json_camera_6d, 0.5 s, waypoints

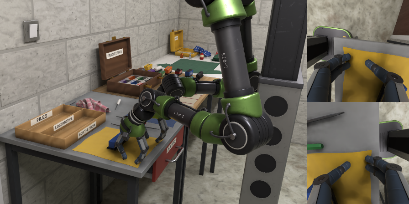R -2 141 1310, -5 94 33, 91 18 -36, 34, tips 0 -26 145, 12 25 147, -12 25 146. L -78 196 1141, -5 94 33, -94 -16 30, 33, tips 0 26 145, 12 -25 146, -12 -25 146. Base. Camera 1381, 5 -94 -33
{"right": {"position": [-0.002, 0.141, 1.310], "rotation": [0.402, -0.282, 0.871, 0.914, 0.177, -0.365], "gripper": 0.034, "thumb": [0.000, -0.026, 0.145], "index": [0.012, 0.025, 0.147], "middle": [-0.012, 0.025, 0.146]}, "left": {"position": [-0.078, 0.196, 1.141], "rotation": [-0.335, 0.294, -0.895, -0.941, -0.158, 0.300], "gripper": 0.033, "thumb": [0.000, 0.026, 0.145], "index": [0.012, -0.025, 0.146], "middle": [-0.012, -0.025, 0.146]}, "base": [0.000, 0.000, 0.000]}

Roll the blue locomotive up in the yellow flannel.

{"right": {"position": [-0.003, 0.145, 1.312], "rotation": [0.402, -0.282, 0.871, 0.914, 0.176, -0.365], "gripper": 0.034, "thumb": [0.000, -0.027, 0.146], "index": [0.012, 0.025, 0.147], "middle": [-0.012, 0.025, 0.146]}, "left": {"position": [-0.077, 0.201, 1.143], "rotation": [-0.335, 0.295, -0.895, -0.941, -0.158, 0.300], "gripper": 0.034, "thumb": [0.000, 0.026, 0.145], "index": [0.012, -0.025, 0.147], "middle": [-0.012, -0.025, 0.147]}, "base": [0.000, 0.000, 0.000]}
